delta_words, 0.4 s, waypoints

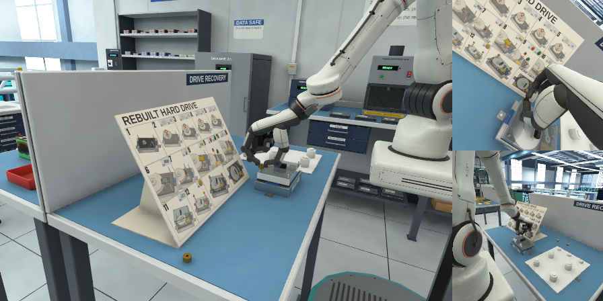R 122 302 783, -8 100 -3, -93 -6 37, 2, tips 25 49 155, 26 80 157, 9 64 89, -14 61 79, -31 59 72. Base. Camera 369, 1 31 95, 100 -4 0

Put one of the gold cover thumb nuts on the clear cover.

R down 7 tipaway 0 close 2t500506497i501495498m500500500r499500500l501500501
